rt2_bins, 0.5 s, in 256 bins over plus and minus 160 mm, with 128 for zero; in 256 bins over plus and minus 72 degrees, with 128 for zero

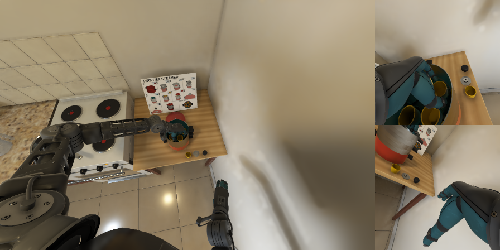R 267 -132 978, 16 -15 -98, 97 20 13, 96, tips 15 -12 123, 21 106 124, 4 106 125, -13 107 122. L 469 199 968, -15 -19 -97, -82 57 1, 32, tips 15 -14 124, 14 -79 125, 7 -44 67, -10 -41 60. Base. Head 25 63. Camera 217 27 1740, 41 19 -89, 43 -90 0

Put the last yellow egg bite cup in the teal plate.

0 128 128 128 128 128 128 0 128 128 128 128 128 128 128 128 128 128 128 128 117 110 172 135 124 133 173 127 127 128 128 130 129 127 128 130 128 129 131 128 128 128 128 128
